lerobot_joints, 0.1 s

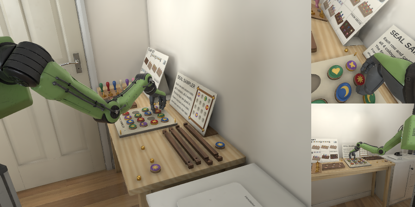R joints 39 9 66 -69 12, 688 -261 37, 0 0 -100, 96 -27 0, 46, tips 14 16 124, 24 77 125, 6 77 125, -10 40 66. Torso joints 688. Base. Camera -363 -783 561, 82 42 -39, 43 -90 -7
{"j1.pos": 38.8, "j2.pos": 9.3, "j3.pos": 65.8, "j4.pos": -68.6, "j5.pos": 11.9, "grip.pos": 48, "thumb_x.pos": 14.4, "thumb_y.pos": 15.6, "thumb_z.pos": 124.4, "index_x.pos": 23.8, "index_y.pos": 77.3, "index_z.pos": 125.3, "middle_x.pos": 5.9, "middle_y.pos": 76.9, "middle_z.pos": 125.4, "ring_x.pos": -9.9, "ring_y.pos": 39.8, "ring_z.pos": 65.5, "t1.pos": 688.1, "forward.pos": 0.0, "left.pos": 0.0, "turn_left.pos": 0.0}

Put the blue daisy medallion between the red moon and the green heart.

{"j1.pos": 36.5, "j2.pos": 11.2, "j3.pos": 74.0, "j4.pos": -74.9, "j5.pos": 15.0, "grip.pos": 49, "thumb_x.pos": 14.4, "thumb_y.pos": 15.7, "thumb_z.pos": 124.4, "index_x.pos": 23.7, "index_y.pos": 77.4, "index_z.pos": 125.3, "middle_x.pos": 5.8, "middle_y.pos": 76.9, "middle_z.pos": 125.4, "ring_x.pos": -9.9, "ring_y.pos": 39.9, "ring_z.pos": 65.8, "t1.pos": 688.0, "forward.pos": 0.0, "left.pos": 0.0, "turn_left.pos": 0.0}
